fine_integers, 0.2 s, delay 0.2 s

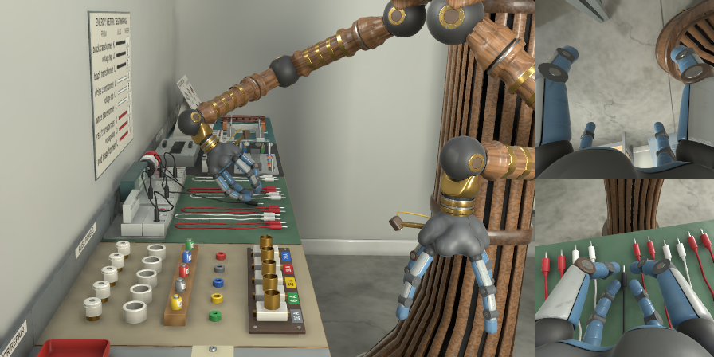R 536 -164 47, -68 12 -73, 62 62 -48, 32, tips 0 -26 179, 26 0 179, 0 26 179, -25 0 179. L 158 598 51, 0 0 -100, 45 -89 0, 195, tips 0 110 179, 110 0 179, 0 -110 179, -110 0 179. Base. Camera 550 1700 576, -3 -97 -25, -100 3 3
53627,-16377,4722,-10970,-21400,2817,3171,0,-2571,17859,2564,24,17897,6,2561,17905,-2530,11,17876,15815,59771,5092,30540,7263,31,19540,0,10977,17882,10985,0,17878,0,-10984,17878,-10983,-1,17879,0,0,0

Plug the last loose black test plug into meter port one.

53561,-16416,2514,-10970,-21457,2849,2414,0,-2171,17859,2065,24,17897,6,2061,17905,-2030,11,17876,15792,59770,5079,30538,7264,31,19540,0,10978,17881,10985,0,17878,0,-10985,17878,-10983,-1,17879,-4,-2,2
